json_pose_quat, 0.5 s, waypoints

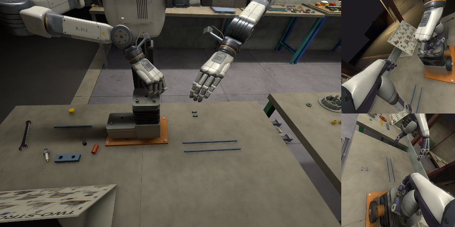R 482 78 215, 0 1 -100, 58 82 1, 9, tips 18 30 107, 18 65 108, 7 43 74, -10 40 66, -22 39 60. L 547 253 272, 12 -12 -98, -69 70 -17, 96, tips 15 19 119, 21 -112 121, 4 -112 122, -12 -113 118, -28 -111 98. Base. Camera 993 80 626, -69 10 -72, 9 99 5
{"right": {"position": [0.482, 0.078, 0.215], "rotation": [0.000, 0.303, 0.953, 0.003], "gripper": 0.009, "thumb": [0.018, 0.030, 0.107], "index": [0.018, 0.065, 0.108], "middle": [0.007, 0.043, 0.074], "ring": [-0.010, 0.040, 0.066], "little": [-0.022, 0.039, 0.060]}, "left": {"position": [0.547, 0.253, 0.272], "rotation": [0.034, -0.378, 0.922, -0.080], "gripper": 0.096, "thumb": [0.015, 0.019, 0.119], "index": [0.021, -0.112, 0.121], "middle": [0.004, -0.112, 0.122], "ring": [-0.012, -0.113, 0.118], "little": [-0.028, -0.111, 0.098]}, "base": [0.000, 0.000, 0.000]}

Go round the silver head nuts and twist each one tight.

{"right": {"position": [0.482, 0.078, 0.216], "rotation": [0.000, 0.304, 0.953, 0.003], "gripper": 0.000, "thumb": [0.018, 0.035, 0.107], "index": [0.018, 0.056, 0.108], "middle": [0.007, 0.044, 0.074], "little": [-0.021, 0.039, 0.059]}, "left": {"position": [0.548, 0.252, 0.272], "rotation": [0.033, -0.376, 0.923, -0.082], "little": [-0.028, -0.110, 0.098]}, "base": [0.000, 0.001, 0.000]}
